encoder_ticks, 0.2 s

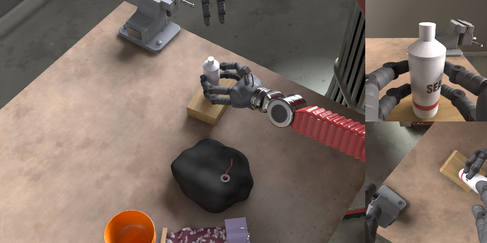R joints 107 10 -88 75 101 -98 -24, 544 9 255, 0 0 -100, 0 100 0, 126, tips 18 -74 147, 18 74 147, -18 74 147, -18 -74 147. L joints 53 62 -74 112 -146 -1 -60, 564 144 111, 63 -75 -20, -77 -64 0, 34, tips 18 25 146, 18 -25 146, -18 -26 146, -18 26 146. Torso joints 398. Camera 679 977 1095, -1 -58 -81, -99 14 -8
3268,2164,1051,2905,3198,938,1777,126,18,-74,147,18,74,147,-18,74,147,-18,-74,147,2646,2758,1211,3319,383,2035,1371,34,18,25,146,18,-25,146,-18,-26,146,-18,26,146,398

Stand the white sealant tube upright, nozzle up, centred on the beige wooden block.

3268,2164,1051,2906,3198,938,1777,126,18,-74,147,18,74,147,-18,74,147,-18,-74,147,2643,2757,1212,3317,382,2035,1369,19,18,9,141,18,-2,138,-18,-3,138,-18,3,137,398
